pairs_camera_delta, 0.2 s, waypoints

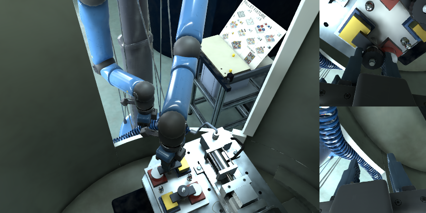R -56 87 1065, 0 63 78, -15 77 -62, 52. L 34 189 846, 0 63 78, -58 64 -51, 37. Base. Camera 1252, 0 -63 -78

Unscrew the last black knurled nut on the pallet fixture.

R: position x=+0 y=+0 z=+0 | L: position x=+0 y=-6 z=-8 grip=-12 | base forward=+0 left=+0 turn_left=+0.0
